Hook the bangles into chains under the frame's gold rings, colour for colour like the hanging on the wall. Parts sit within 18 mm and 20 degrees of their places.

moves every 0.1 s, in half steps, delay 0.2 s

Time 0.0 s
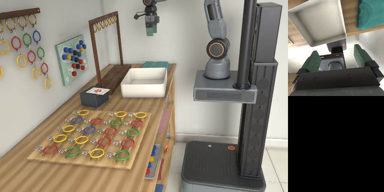C524 R507565631501600501524499597094e582505594

hold
B498500503
B492500512
B484500524
B476499537
R501498498 B469499547
B463498556
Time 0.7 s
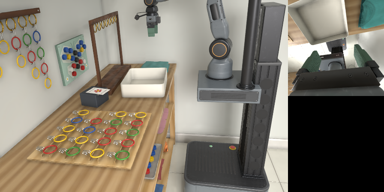C524 R510565623501600501518499598094e588505591

R503500499 B458498563
B454497569
B451497573
R500500500 B449496576
B448496577
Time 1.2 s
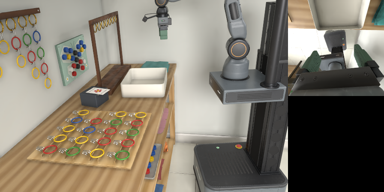C524 R526565593500600501493499600094e610505581

B449496575
B451496571
B455497567
B459497560
B464498552
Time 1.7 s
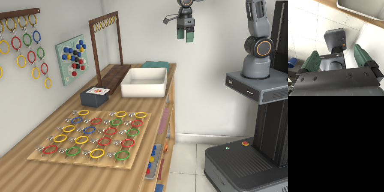C524 R554565566500600501465499594094e637505577

B470498543
B477498532
R497500501 B485499522
B493499509
B501499506
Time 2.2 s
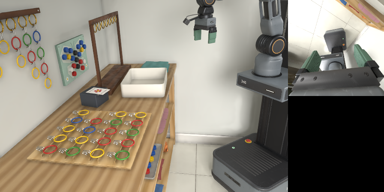C524 R572564555500600501452499588094e652505579

B509499513
B516499527
B523500541
B530501553
B536501561
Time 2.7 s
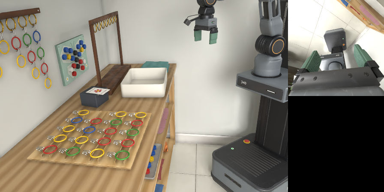C524 R569564543500600501445499584094e648505574

R499502497 B541502567
B545503575
R501500498 B548504581
B551504582
B552505582
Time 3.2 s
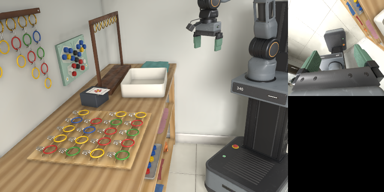C524 R565565506500600501428499569094e635505554

R501500498 B552505582
B551505579
B548505573
B545504568
B541504560
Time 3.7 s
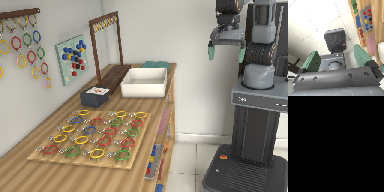C524 R573565459500600501410499544094e626505525

B536503551
R499500502 B529503542
B523502531
B516502521
R497500501 B508502510
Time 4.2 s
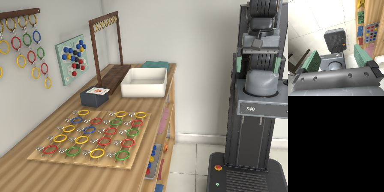C524 R586565429499600501403499526094e624505505

hold
R499498504
hold
hold
hold
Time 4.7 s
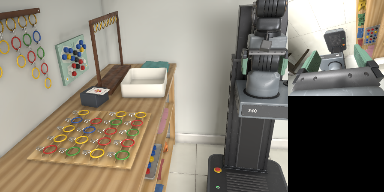C524 R586565428499600501403499525094e624505503

hold
hold
hold
hold
B501500498
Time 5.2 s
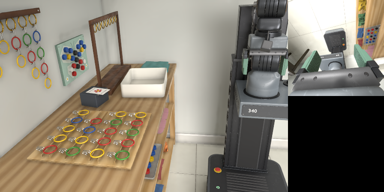C524 R587565427499600501403499525094e624505503

B502500493
B504500486
B507500478
B510500470
R498500499 B512500462
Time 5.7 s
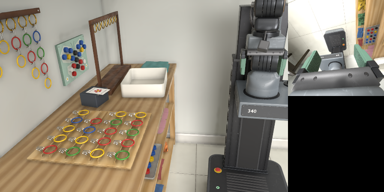C524 R582565427499600501404499528094e623505501

B514499455
B516499448
B518499442
B520498437
R497500501 B522498431
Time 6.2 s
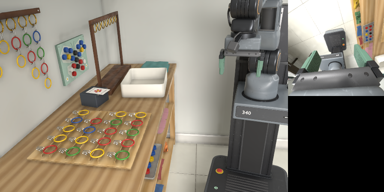C524 R562564430499600501410499544094e616505496

B524498426
B525498422
B527497418
B528497415
B528497414
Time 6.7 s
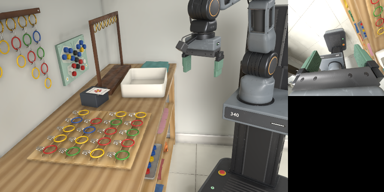C524 R532564441500600501425499567094e602505491

B529497414
B529496413
B530496413
B530496414
B529496417
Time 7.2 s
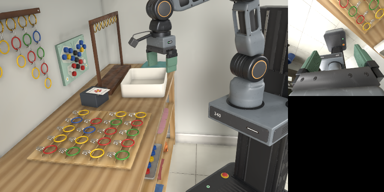C524 R505565461500600501448499585094e585505489

B529496418
B528497422
B527497426
B526497427
B525497429
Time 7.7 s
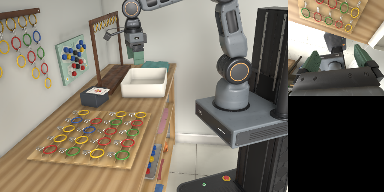C524 R483565491500600501477499597094e567505492

B524497434
B522497439
B521497444
B519498449
R501500498 B516498455
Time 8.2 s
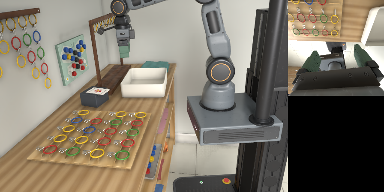C524 R473565519500600501502499600094e555505499

R501500498 B514498460
B512498464
B510498471
B508498478
B505498484
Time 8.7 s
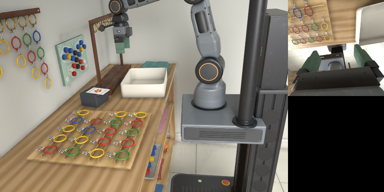C524 R470565537501600501517499599094e548505505

R499500497 B503498490
hold
hold
hold
hold
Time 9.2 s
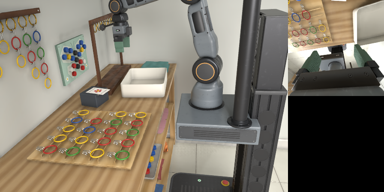C524 R469565540501600501520499598094e547505506

hold
R487516494500500500495 B500500500
R474534485
R456552474504498501500
R444564466509496503500
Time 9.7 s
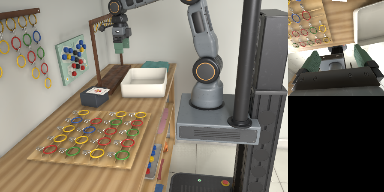C524 R467568538501600501520499598093e544506506

R437570462512498508495
R434570459513498513500
R434568457511498516495
R433566456511498518500
R433566456509498522495
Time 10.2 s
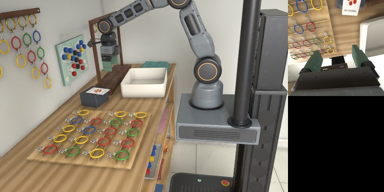C524 R450587528492599511518491598079e532510506

R431566455506500525500
R431566453504500525495
R429566453502498526500
R429566453499498527500
R431566455496498524500
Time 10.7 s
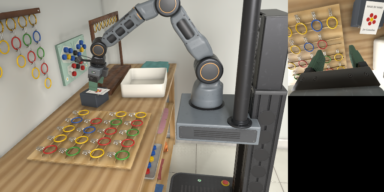C524 R431605515471594516519489597069e519516502

R434568459494498523500
R436570464493500521500
R445566475492500516500
R456560485494500513500
R472544495
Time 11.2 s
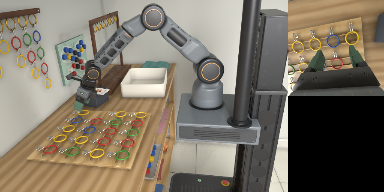C524 R412626505453588511520498598069e504529499

R485528501
R493512502499500502500
R497504501
hold
hold
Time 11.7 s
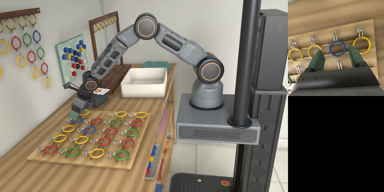C524 R409631504451587510520500598069e499534499

hold
R492512504
R485524506
R483528507
R485524506500500500495
R488520504
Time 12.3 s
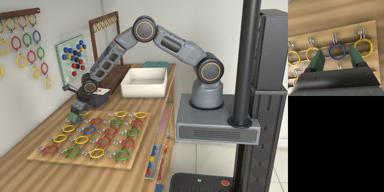C524 R407635505451587510520500598069e497538500

R490514503
hold
R498502499
R500502500500500500495
hold
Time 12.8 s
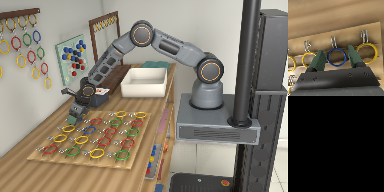C524 R405639506451587510520500598064e495542500

R500500500500500500495
hold
R500500500500500500495
hold
hold
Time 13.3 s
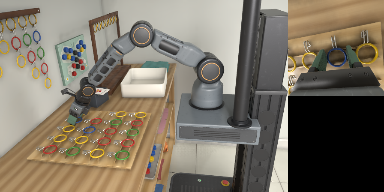C524 R405639506451587510520500598055e495542500

R500476500
R501450503
R507424511499500502500
R514408522497498503500
R526404534494496504500
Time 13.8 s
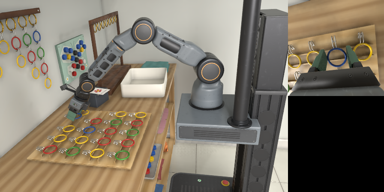C524 R405629507450586510520500598054e498536501

R536408544496494507500
R541414552497496509500
R544418557496498511500
R549424561497498514500
R552430564501498515500
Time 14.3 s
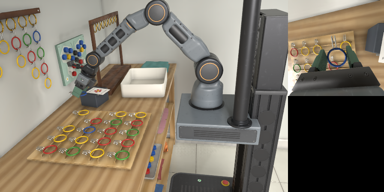C524 R416602520442582503515507599054e515519506

R555434567503500516500
R557438570503502516500
R560444573502504513500
R557448576501504515500
R550452584500502519500
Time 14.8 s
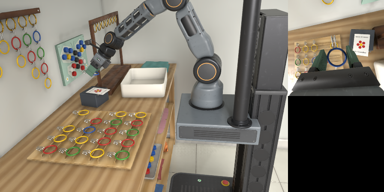C524 R432585539431572505515508599054e534509509

R539454589499500521500
R525452593498498525500
R514448596498498531500
R507448597503500535500
R504446594507502536500
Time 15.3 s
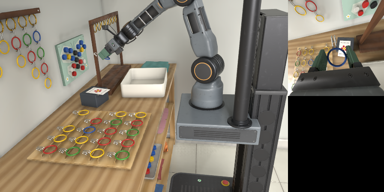C524 R440571564415553503512513598054e542507514

R503446592509502537500
R505448592511504535500
R505450590514506534500
R505450586516508533500
R499458578516508529500
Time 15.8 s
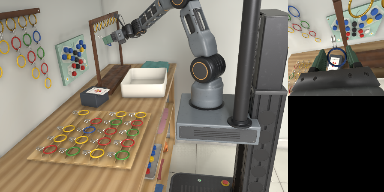C524 R442556590403521510511506599054e540511524

R495466566513508523500
R487478544509506516500
R483488526505504510500
R488496511
hold
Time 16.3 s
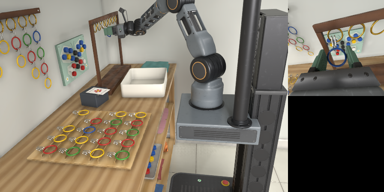C524 R439549603401503516516500599054e537515532

hold
hold
hold
R483492501500498500500
R466486501500496500500
R466502501
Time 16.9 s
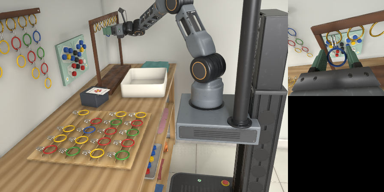C524 R439549603401503516516500599054e536516533

R474518502
R480528504
R480532504
R484528503
R491524501
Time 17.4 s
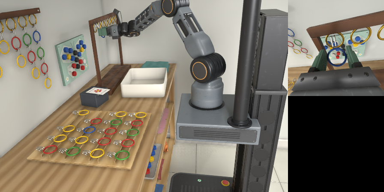C524 R431552604401503514514500599054e531520536

R498520499
R505518497500500500513
R507514498
R504508499
hold
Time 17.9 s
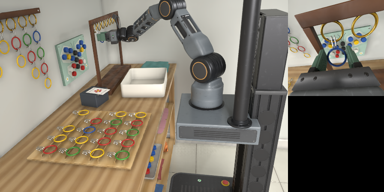C524 R430558603401503514514500599055e529522538

hold
hold
hold
hold
hold
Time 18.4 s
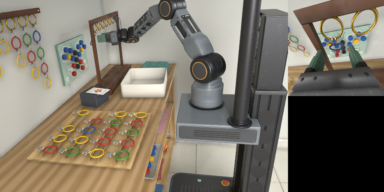C524 R430559603401503514514500599067e529522538

hold
R525500496499500497500
R547502486493500496500
R556510466485498489500
R548522445477494482500
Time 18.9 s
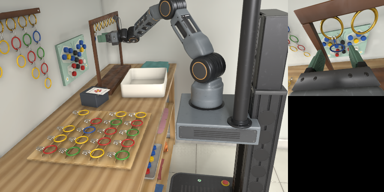C524 R435559602401505514514502599067e532519536

R529528426474488478500
R511532417472484476500
R498534413473484474500
R495534414475486475500
R494534411477486473500
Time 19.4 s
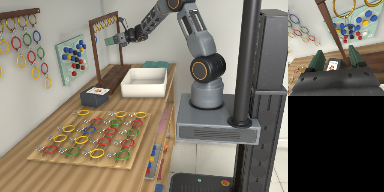C524 R442566585403525502507520598067e539512527

R493534413478484471500
R493534413479486470500
R492534413481488468500
R492534411484488467500
R492536411486490466500
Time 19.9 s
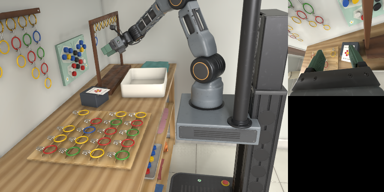C524 R440575561414549483504539592067e538510520

R493536409491490463500
R492538404496492463500
R491538402500494464500
R492540400502494463500
R492540398508496465500
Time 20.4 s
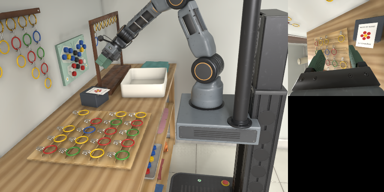C524 R438586536437572472511544589067e535510513

R490540397513498468500
R490540397515500474500
R490540399518500479500
R490538399520500484500
R489538401520500490500
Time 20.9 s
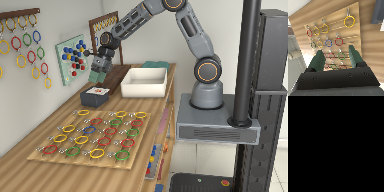C524 R436597508462590480521529593067e527512504

R487538401521500494500
R485538400520500498500
R486538398518500504500
R485538400516498508500
R483540401513498511500
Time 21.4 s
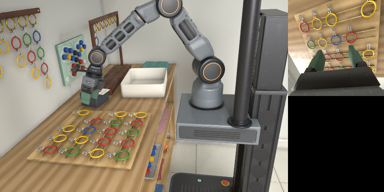C524 R432608480468595499522508597067e519517491

R481542401510498514500
R480546403508498515500
R478550408504498514500
R475554424502498511500
R477552444501500511500
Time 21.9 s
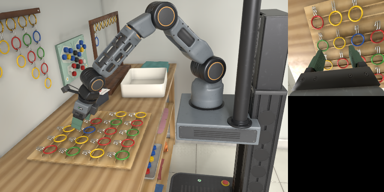C524 R427619453457590509520500598067e511527475

R481542468
R485530489
R492516499499500502500
hold
hold
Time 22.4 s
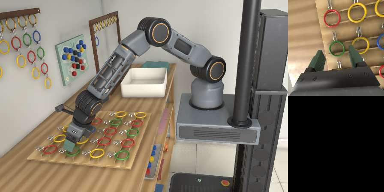C524 R421631442452587510520500598067e505537469

hold
hold
R493512502
R488524504
R486528504
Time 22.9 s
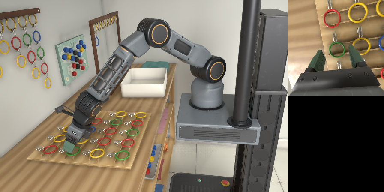C524 R420633442451587510520500598067e505537469

R488526504500502500495
R490518503
R493514502
R496506501
R499504502500500500495
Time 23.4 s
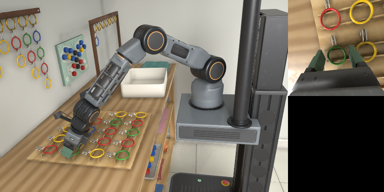C524 R418638443451587510521500598062e502542468

hold
R500500500500500500495
R500500500
R500500500500500500495
R500496500
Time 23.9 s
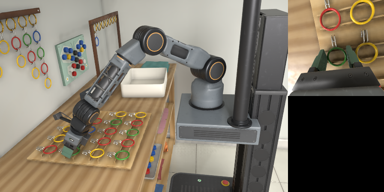C524 R418638443451587510521500598055e501543468

R499478502
R501454504
R503430516498498499500
R505414529497496497500
R511412548495492496500
